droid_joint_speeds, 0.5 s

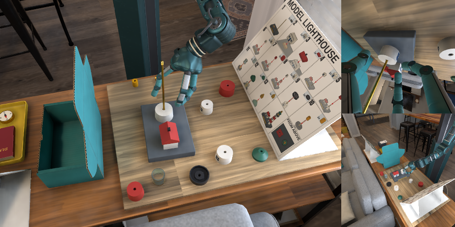R joints 60 18 65 -52 -86 -31, 191 -475 97, -7 -62 -78, 99 -15 4, 59, tips 0 -77 153, 16 9 153, -16 9 153. Torso joints 788. Base. Camera 343 -1026 792, -18 57 -80, 96 29 -1

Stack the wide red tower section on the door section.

[-0.05, -0.15, 0.45, 0.40, -0.10, -0.48, 0.63, 0.000, 0.053, 0.000, 0.011, 0.008, 0.000, -0.011, 0.007, 0.000, 0.000, 0.000, 0.000, 0.000]
